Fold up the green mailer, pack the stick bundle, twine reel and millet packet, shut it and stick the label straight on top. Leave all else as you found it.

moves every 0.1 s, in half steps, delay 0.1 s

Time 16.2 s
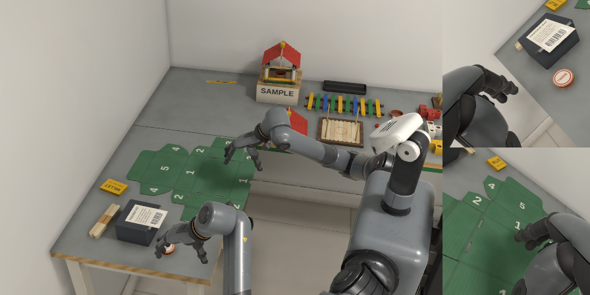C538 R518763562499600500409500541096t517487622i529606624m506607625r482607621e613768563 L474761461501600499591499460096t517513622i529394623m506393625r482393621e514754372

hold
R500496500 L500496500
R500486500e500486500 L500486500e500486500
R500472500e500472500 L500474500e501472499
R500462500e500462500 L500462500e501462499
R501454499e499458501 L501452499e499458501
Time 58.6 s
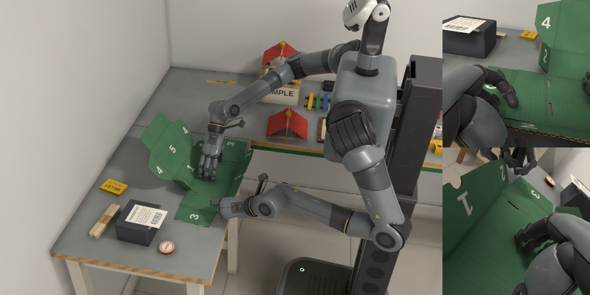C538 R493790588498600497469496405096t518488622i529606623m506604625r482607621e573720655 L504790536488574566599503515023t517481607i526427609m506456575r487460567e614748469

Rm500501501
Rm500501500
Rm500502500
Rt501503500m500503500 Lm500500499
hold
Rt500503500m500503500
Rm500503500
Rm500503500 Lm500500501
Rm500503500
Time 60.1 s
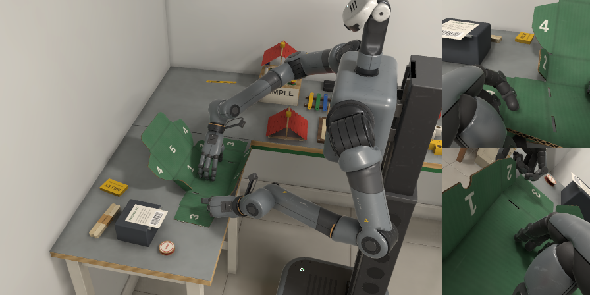C538 R493790588498600498469497405096t517490621i529606623m506606624r482607621e573720655 L495789538493574567600502508017t517477607i526432607m506456573r487460565e604750465

L477470545498532500500t501498500i500503500m500500501r500500501
Rm500504500 L495476553500528500500t502487496i499512495m500500497r500500498
L505486556500524500500t503477491i499519490r500500497
Rm500504500 L513494555500516500500t503481493i499516493m500500497r500500497
L520502550500508498500t500508503i501490506m500500503r500500503
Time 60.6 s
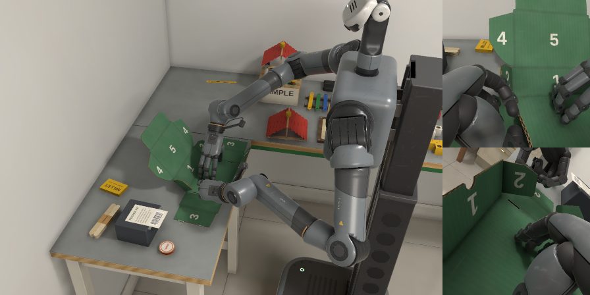C538 R493790588498600498469497405096t517490621i529606623m506607624r482607621e573719655 L493782550509574566598503483000t518463602i525445602m506456572r487460564e582749456

L524508543t499517506i501484508
Rm500504500 L523512535t499519506i501487506r500500503
L512506517t499513504i500497501
L488486485t500508502
L474476471
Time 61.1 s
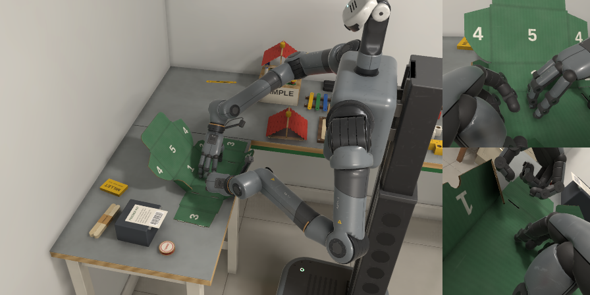C538 R493790588498600498469497405096t517490621i529606623m506608624r482607621e573719655 L498783558511574566598502481020t517480609i526432609m506456575r487460567e583752461

L481486480t500501500
Lt500497499
Rm500502501 L496502500t500494498
Lt500493498
Lt500494498
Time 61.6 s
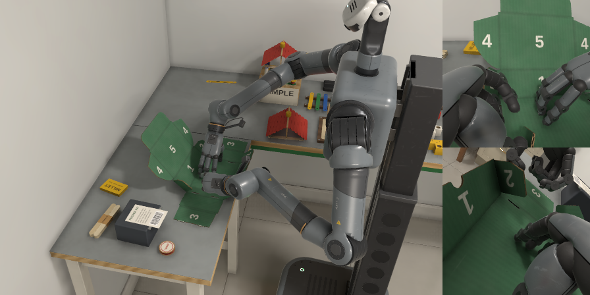C538 R493790588498600498469497405096t517490621i529606623m506609625r482607621e573719655 L496780555511574566598502481018t517478608i526433609m506456575r487460567e581750458

Rm500501500
Lt500497499
hold
Rm500501500
Rm500499500
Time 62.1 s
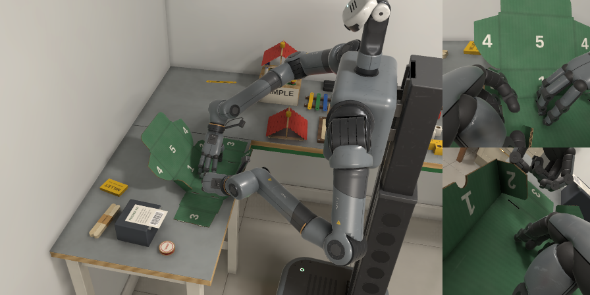C538 R493790588498600498469497405096t517490621i529606623m506608625r482607621e573720655 L496780555511574566598502481012t517473606i526433609m506456575r487460567e581750458

Lt500501501
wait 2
Lt500501501
hold
Rm500499501 Lt500502501
hold
R504516501m500498501 L496496502
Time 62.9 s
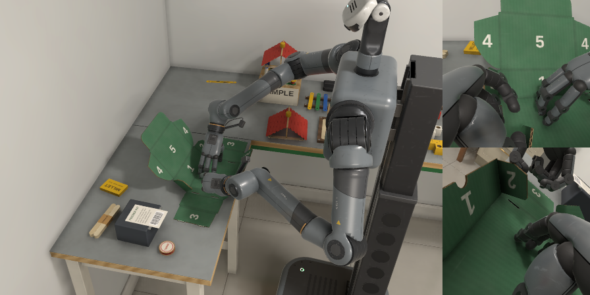C538 R493790588498600498469497405096t517489621i529606623m506608624r482607621e573719655 L496780555511574566598502481014t517475608i526433609m506456575r487460567e581750458

R504502501e506492497 L496482502t500501500e498480498
R504482500e504472498 L498464500e498462498
R502460500t500500501e502458500 L500450500e500454498
R504448500t500497501e502454502 L502448500t500499500e500456498
R502452500t500496500m500501500e502456502 L502452500e500456500
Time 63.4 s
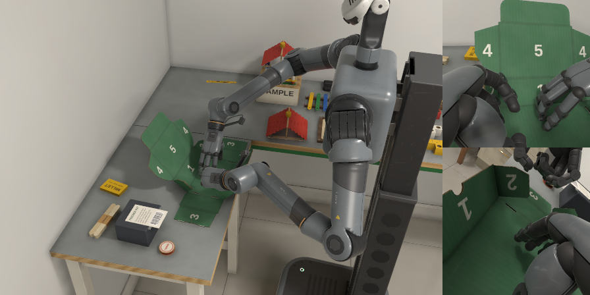C538 R493786588499600497469497405096t517491622i529606623m506607625r482607621e573714655 L495773555511574566598502481015t517476608i526433609m506456575r487460567e580744457

R500460500e500458500 L500462500e502458500
R498472500e500464496 L498474500e502460502
Re500480496 Le502476502
hold
R502502500
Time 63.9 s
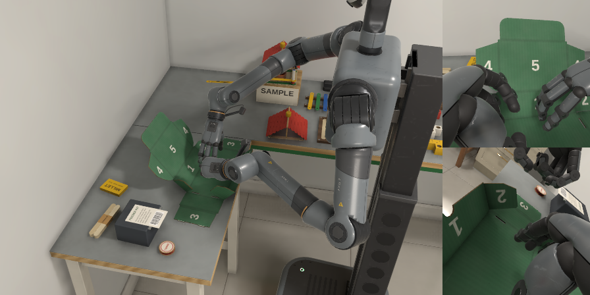C538 R493777589499600497469497405096t517487622i529606623m506607625r482607621e573705655 L495764555511574566598502481014t517475608i526433609m506456575r487460567e580734458

L500498500
hold
hold
Lt500503504i500495506m500500505r500500501
Lt499514512i501482514m500496522r500502515
Lt500526515i502469514m500473542r500489540
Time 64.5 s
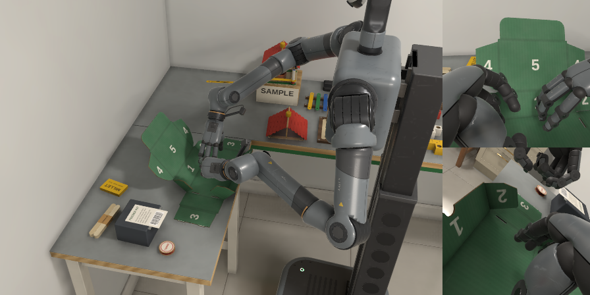C538 R493777589499600497469497405096t517487622i529606623m506607625r482607621e574705655 L495764555511574566598502481018t517477611i526429614m506457579r487460568e580734458

Lt500531509i503470506m500450541r497450551
Lt501523502i502484500m500443524r495434535
Li501492498m500467506r496448511
Lt500505499m500483500r498480499
Lr499492499
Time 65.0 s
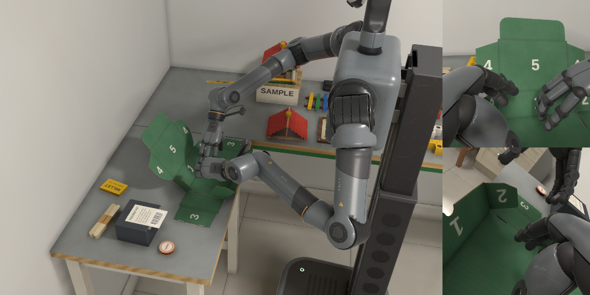C538 R493777589499600497469497405096t517487622i529606623m506607625r482607621e574705655 L495764555511574566598502481096t517511623i529395623m506398625r482398622e580734458

hold
hold
hold
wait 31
R510490497492512503500t500504501i500496501m500495499r500496500 L491496461509492507500t500490502i499510502m500504500r500505500
R522480495482526504500t500509502i499491502m500490500r501490500 L482494420516486512500t500484502i498516502m500510500r501510500
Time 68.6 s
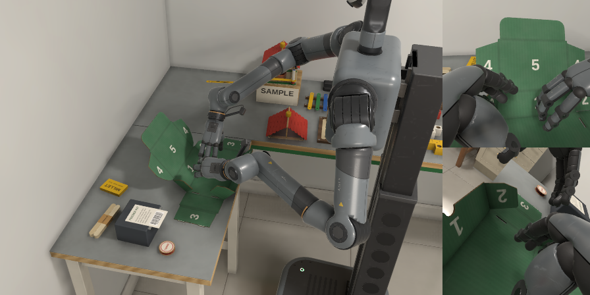C538 R493777588499600497468496405096t517487622i529606624m506607625r482607621e574705655 L495764554511574567598503481096t517512622i529394623m506394625r482393621e580734458

R529478492478532505500t500514502i499489501m500489500r501488500 L478498404518482514500t500484501i498516501m500511500r501511500
R531482490479532507500t499515501i499488500m500488500r501488500 L472502407520482514500t500489500i499512500m500511500r501511500
R531488490479532507500t499511500i499490500m500488500r501488500 L463508410520482514500t500490500i499511500m500511500r501511500
R529492488476532505500t500509500i499490500m500488500r501488500 L457512413520482514500i500505500m500512500r501511500
R531492486476530505500t500510500i499490500m500488500r501488500 L455516417520482514500t500494500i500504500m500510500r501510500
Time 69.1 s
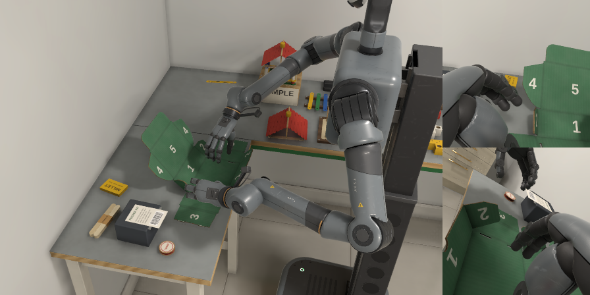C538 R501772586490597478443477421066t517506624i527588625m506588625r484588621e589707661 L486764530490561579598517499061t517491624i527417625m506411625r484411621e590726448

R533494486478530505500t500510500i499490500m500488500r501488500 L454522419520482514500t500489499i500505500m500500499
R534494486479532507500t500509500i499489500m500488500r501488500 L450530426520482514500t499500500i500502500m500502500r500501500
R534496484479532507500t500508500i499493500m500495500r500495500 L448540436520482514500t500495499i500505499m500504499r500501500
R532498482478530505500t500507500i499493500m500495500r500496500 L451558460518480514500t500504500i500499500m500504500
R530498484478530505500t501508498i499493498m500496499 L460568485518482514500
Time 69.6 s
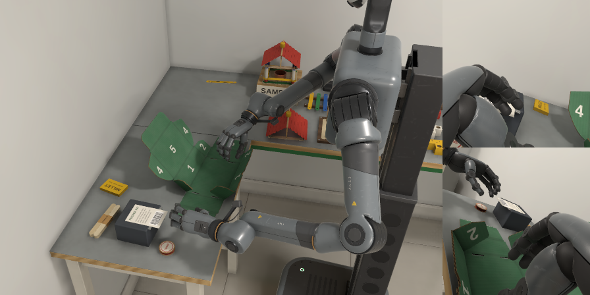C538 R509770581477590463425460448037t517520624i526573625m506573625r485572621e611719657 L472771510469543585594528520046t517483623i526423624m506419624r484418621e584721442

R532500484479532507500t500501500i500498500m500498500 L478548501511490509500
R534500484479532507500t500501500m500499500 L492516503
R534500482479532507500
R534502480478532505500
R532504480478532505500
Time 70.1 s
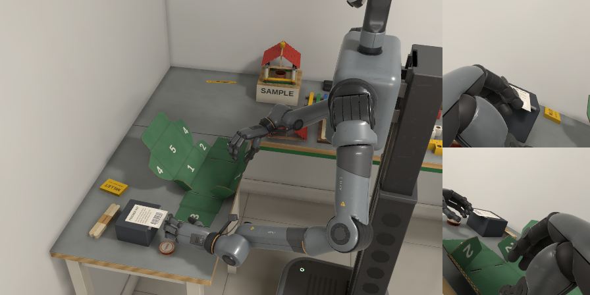C538 R517769577460580455417448482030t517524624i526570625m506570625r485570621e638732634 L468779510462535585591532527051t517487623i527420625m506420624r484419621e578727448

R530504480479532507500
R530504478479532507500
R527508476480530504500
R520518467482526504500
R511526460484522504500
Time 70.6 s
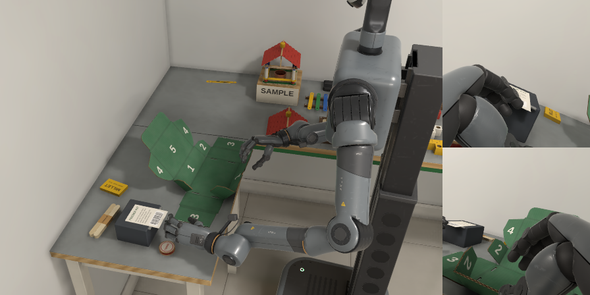C538 R524770571443569454419444516030t517524624i526570625m506570625r485570621e656732602 L468779510462536585591531527051t517487623i527420625m506420624r484419621e578727448

R505518473
hold
R500500500500500500500
hold
hold
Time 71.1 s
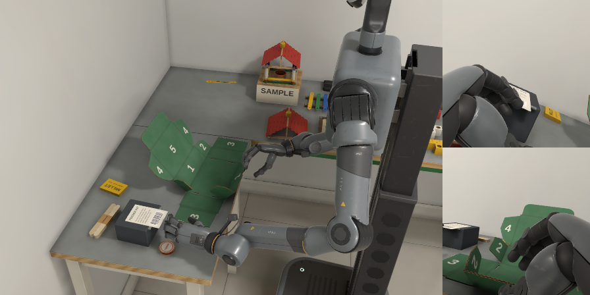C538 R525773567439565455421444526030t517524624i526570625m506570625r485570621e657730590 L468779510462536585591531527051t517487623i527420625m506420624r484419621e578727448

R500500500
hold
hold
L502498500
hold
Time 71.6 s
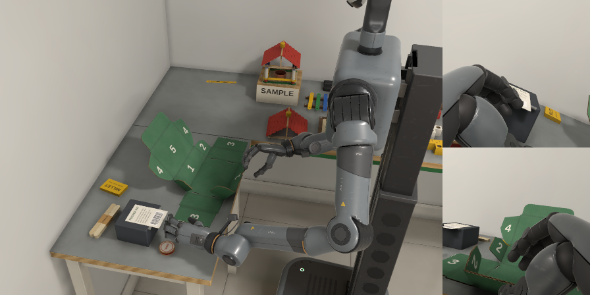C538 R525774567439565455421444525030t517524624i526570625m506570625r485570621e657730590 L468779510462536585591531527051t517487623i527420625m506420624r484419621e578727448

hold
hold
R488514503
R477526507i500498500r500498500
R469534510t500501500m500499500
R469538512
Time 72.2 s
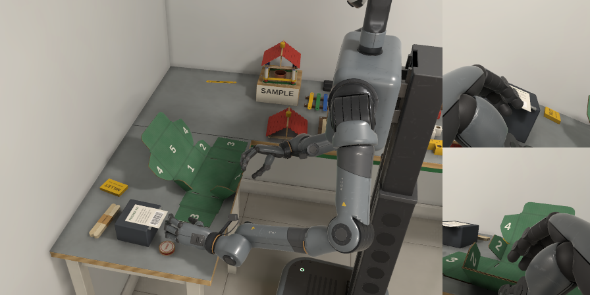C538 R523776567439565455421444525030t517524624i526570625m506570625r485570621e655732591 L468779509462536585591531527051t517487623i527420625m506420624r484419621e579727448

R469540512m500499500
R471536512
R481522506
hold
hold
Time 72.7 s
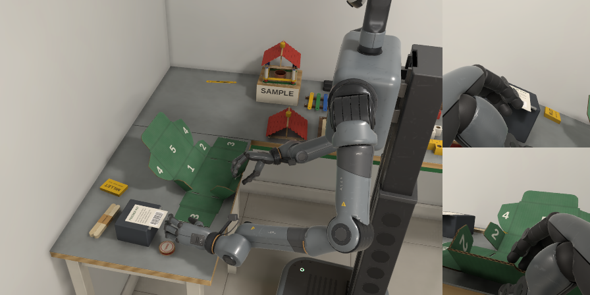C538 R515785570439565455421444525028t517525624i525568625m506569624r486568621e646737595 L468779510462536585591531527051t517487623i527420625m506420624r484419621e579727448

Rt500503500i500495500m500497500r500497500
Rt500505500i499493500m500495500r500495500
Rt500505500i499493499m500495500r500495500
Rt500505500i499493499m500495500r500494500
Rt500505500i499494500m500495500r500495500
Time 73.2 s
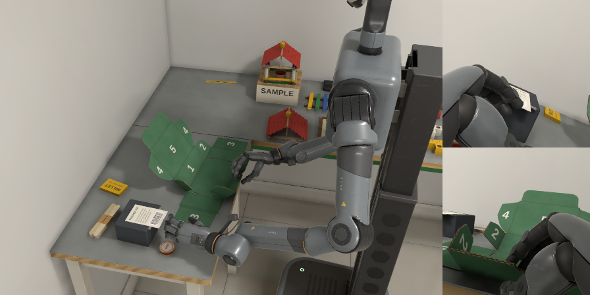C538 R515785570439565455421444525018t517529624i525562625m506564625r486564621e646737595 L468779510462536585591531527051t517487623i527420625m506420624r484419621e579727448

Rt500505500m500495500r500494500
Rt500505500i500495500m500495500r501494500
Rt500505500i500499500m500495500r500497500
Rt499505500m500495500r500500499
Rt499505500m500495500
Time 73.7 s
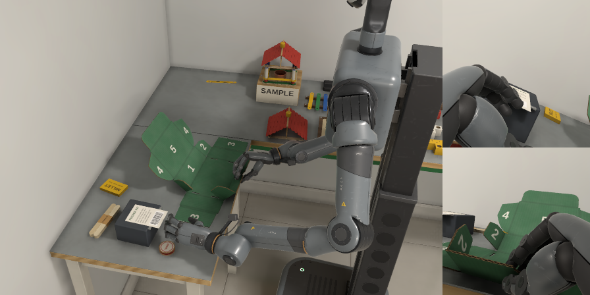C538 R515785570439565455421444525003t517537624i524555625m506556625r487557622e646737595 L468779510462536585591531527051t517487623i527420625m506420624r484419621e579727448

Rt500506498i500495499m500498499r500498499
Rt502518493i499488496m500495497
Rt504528486i499483492m500491494r500497499
Rt505531484i499482491m500489494r500496498
Rt505531484i498482491m500489494
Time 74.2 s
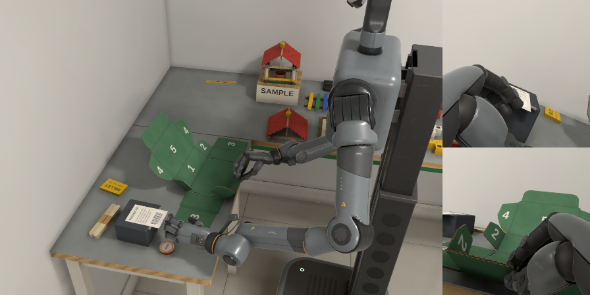C538 R515785570439565455421444525000t516540623i524553625m506555625r487557621e646737595 L468779509462536585591531527051t517487623i527420625m506420624r484419621e579727448

hold
hold
hold
R502496502494500501500
R502488504490500501500
R501478508486500504500
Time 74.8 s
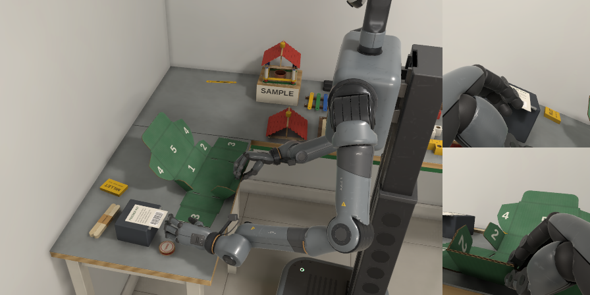C538 R515785570439564454422444526000t516540623i524553624m506555624r487556620e646737596 L468779509462536585591531527051t517487623i527420625m506420624r484419621e579727448

R501472510483500506500
R503472512479500507500
R504470514477500507500
R504474514479502507500
R503480512485500506500 L500504504
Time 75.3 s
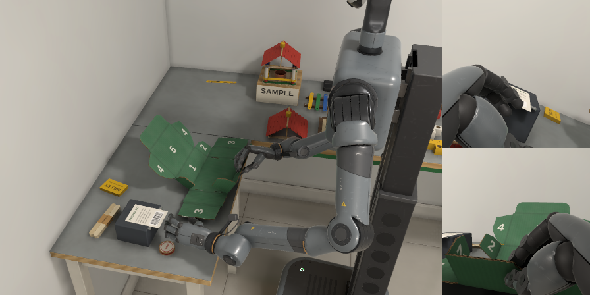C538 R516778572436553444424445535000t516541623i524554625m506555624r487556620e647736604 L468779509462536585591531527051t517487623i527420625m506420624r484419621e579727448

R503490506492500503500 L502518520
R500496502t506529485i498480491m500489495r500498499 L505530540502498498500
L514522551
R500502498500500500500 L523510552500500500500
R499516492510500497500 L519496542
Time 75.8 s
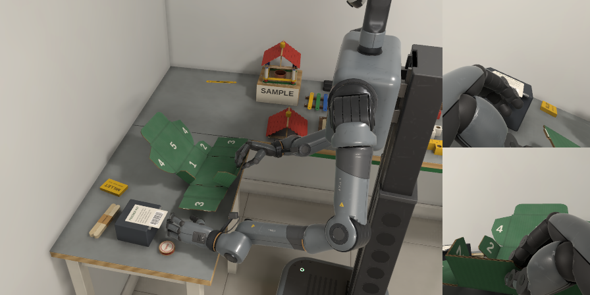C538 R516775574434548441426446539000t517541623i524554625m506555624r487556620e648736607 L469783517462535585591530528051t517487623i527420625m506420624r484419621e579731453

R496528484519500494500 L512486529
R494536483525500491500 L506488513
R494538485525500491500
R491538491521500493500
R487532496515500494500
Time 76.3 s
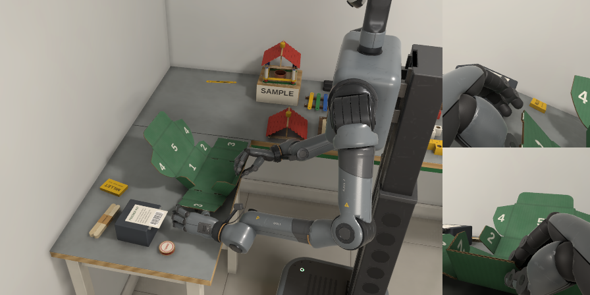C538 R515782571437560450423444530000t517541623i524554625m506555625r487556620e646737598 L472782523462535585591531528051t517487623i527420625m506420624r484419621e584733457

R492520499510500497500
hold
hold
R498514502
hold
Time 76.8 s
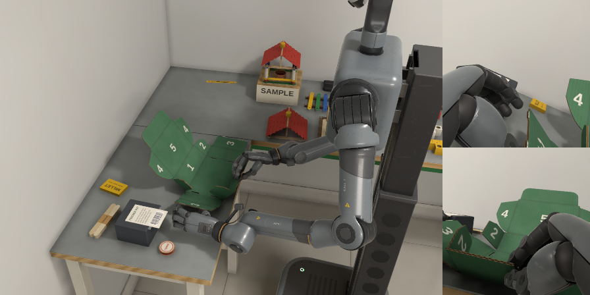C538 R514785570438564455422443526000t517541623i524553625m506555625r487556620e644737595 L473782523462535585591531528051t516487623i527420625m506420624r484419621e584733457

hold
L496502502
Lt501500500
Ri498480490m500488494r500499500
hold
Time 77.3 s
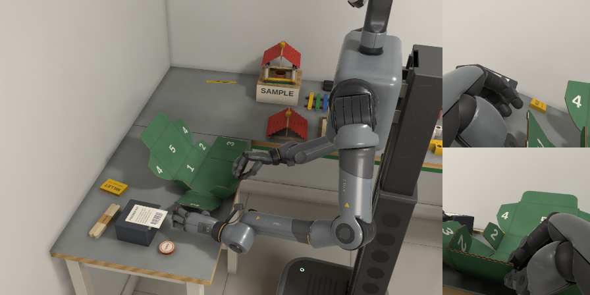C538 R514785570438564455422443526000t517541623i524553625m506555625r487556620e644737595 L472782523462535585591531528051t517487623i527420625m506420624r484419621e583734457

hold
hold
L499498504
L502486514
L505472526
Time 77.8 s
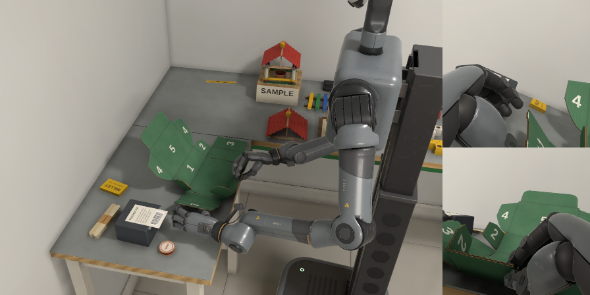C538 R514785570438565456422443526000t517540623i524553625m506555625r487557620e644737595 L472782524462535585591531528051t517487623i527420625m506420624r484419621e584734457

L511466539
L518470550t501501501
L529480553
R498510502 L536492550
L538508548
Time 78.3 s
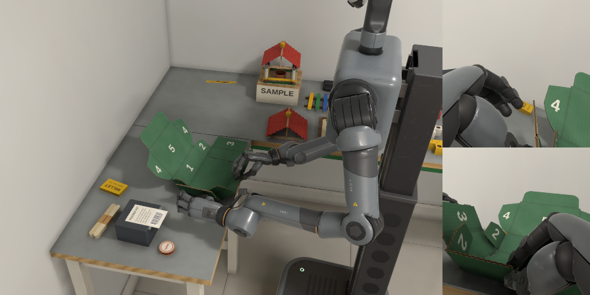C538 R514786570438565456422443526000t517540623i524552624m506555625r487557620e644738595 L477774534462535585591531528050t517486624i527420625m506420624r484419621e593737466

L538518546t501502500
L531518538
L524516533t499505500
L518510530t499505499
L513510527t498507499
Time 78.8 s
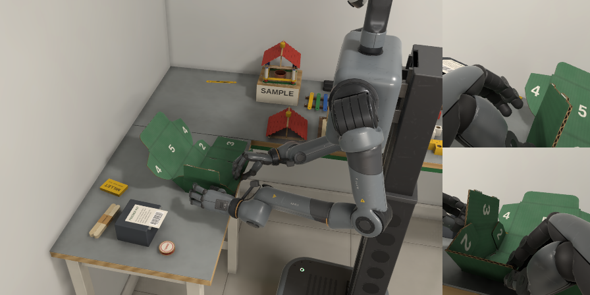C538 R514786570438565456422443526000t517540623i524552624m506555625r487557620e644738595 L486777544461535585591531528047t519483624i527420625m506420624r484419621e600738474

L509506523
L504506518t499507500
L495500493
L483498464
L472508439
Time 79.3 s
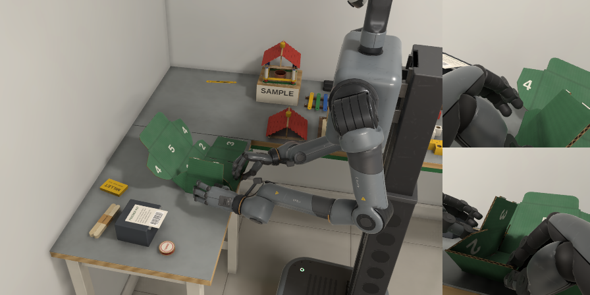C538 R514786570438565456422443526000t517540623i524552624m506555625r487557620e644738595 L488778548462535585591531528051t517487623i527420625m506420624r484419621e602739477

L469518431
L478516454t501501501
Rt507530485i499482491r500498499 Lt501497500
Lt501496500
hold
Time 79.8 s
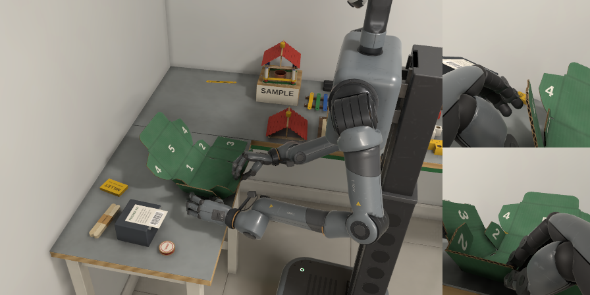C538 R514786570438565456422443526000t517540623i524552624m506555625r487557620e644738595 L483780536462535586591531528055t517491624i527420625m506420624r484419621e595737466

L498500500t500498500
Rt505524490i499486494m500491495r500499500 Lt500498500
Rt502508497i500495498m500497498 Lt500499500
Rt500499500i500501500m500501500r500501500
Rt500499500i500501500m500501500r500501500
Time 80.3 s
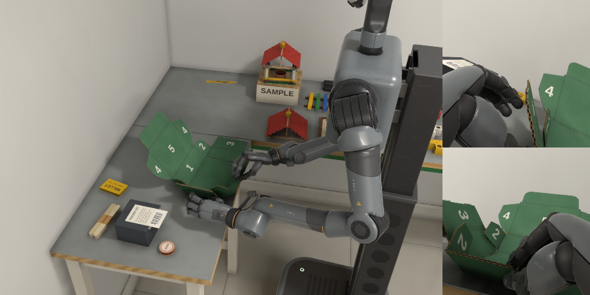C538 R514786570438565456422443526000t517539623i524553624m506555624r487557620e644738595 L483780536462535585591531528051t517487623i527420625m506420624r484419621e595737466

Rt500499500i500502500m500502500r500502500
R498504500498500498500t500499500i500503500m500502500r500502500
R500502500t500495500i501507500m500505500r499506500
Rt500490500i501513500m500512500r499511500
Rt500488500i501513500m500513500r499513500
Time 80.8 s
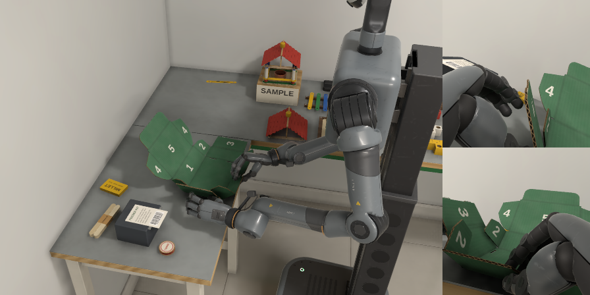C538 R513787570439565455421444526006t517535624i524557624m506559625r486561620e644738595 L483780536462535585591531528051t517487623i527420625m506420624r484419621e595737466

Rm500508500r499509501
Rr500503501
Rr500498500
R502498500r500497500 L503496496498500500500t500497500i500503500m500503500r500503500
R512484497 L520480465491504505500t500492500i499508500m500508500r501509500
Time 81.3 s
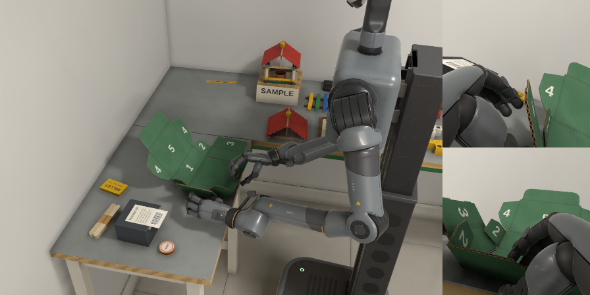C538 R513787570439565455421444526030t517524624i526570624m506571625r485573621e644738595 L483780536462535585591531528051t517487623i527420625m506420624r484419621e595737466

R525468493 L542464436485512512500t500490500i500505500m500510500r501507500
R547452490 L567458437482516516500t500496500i499506500m500505500r501506499
R560440495t500497500i500503500m500502500r500503500 L582462460482516516500t500497500i500504500m500503500r500504499
R537430526501500492500t500492500i501508500m500508500r499508500 L588474507482516516500i500502500r500503500
R501430558502502482500t500492500 L585486552480516517500t501486497i499508498m500505499
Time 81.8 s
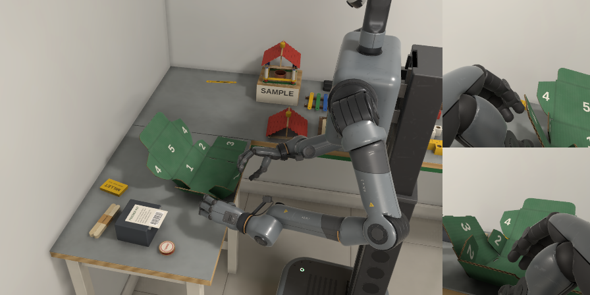C538 R523777569439566455421444526032t517523624i526571624m506571625r485571621e655732593 L496772524466543584589543514034t517479623i526429625m506429624r485428621e603724450

R469448578501502478500 L572496578480514515500t499500500i500501500m500500501
R454468586502502480500i500502500 L561502585482514514500t501491498i500506499m500503499
R446484587502504480500e445538559 L555506590482516514500t500505501i500497500m500499500
R442496586503504479500e435536579 L554508594482516516500i500497500m500499500
R440506586503504479500 L550510597482516516500
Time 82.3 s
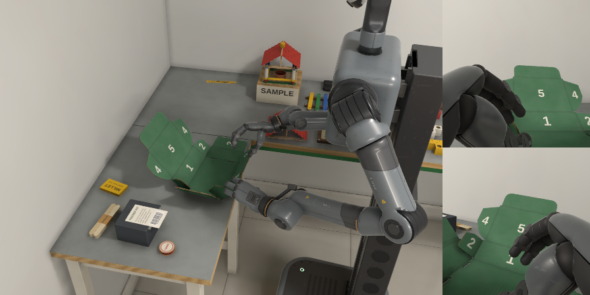C538 R516766588451576457413459527047t517515624i526578625m506579625r485579621e650735598 L515771543470554579583556493022t517471622i525434624m506432624r485430621e613724455

R438512586503504479500 L545512599482516514500
R436518583503504477500 L534518599487512510500
R435522579503504477500 L525524592493506505500
R437526578503504479500 L515516559496504502500
R437530576503504479500
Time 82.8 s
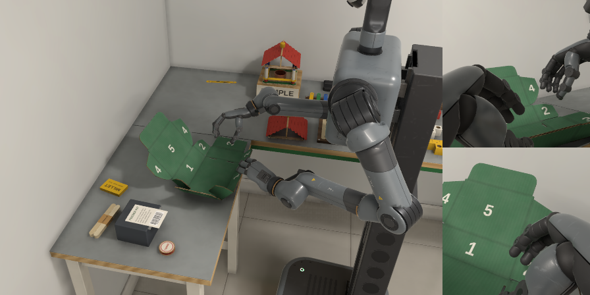C538 R500770611467586461407477529047t517515624i526578625m506579625r485579621e628741616 L526776568472561574574563477030t517476623i526430624m506430624r485430621e616731471

R436536570503504479500
R437544560503504479500
R453560530503504479500
R472566499504502481500
R488544487502502488500 L500500500
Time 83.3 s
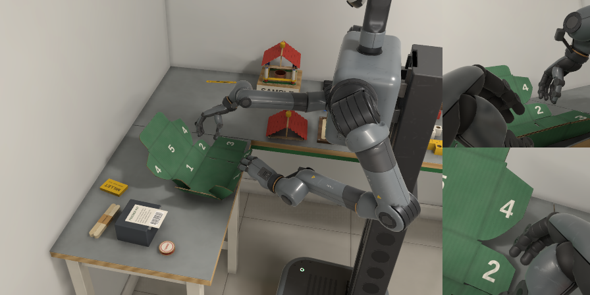C538 R484781627483591463405495531047t517515624i526578625m506579625r485579621e605739626 L527776571473561574574563475030t517476623i526430624m506430624r485430621e616731472

R497514492
hold
hold
hold
R500502500
